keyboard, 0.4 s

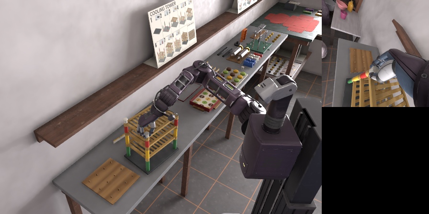R -55 839 887, 0 100 0, -97 0 -24, 10, tips 12 27 104, 21 48 106, 5 50 105, -8 35 47, -18 35 43. Base. Camera 1090, 0 61 79, 100 -1 0

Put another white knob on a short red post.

> z5 thumb -1 -16 4 index 2 10 3 middle 1 9 3
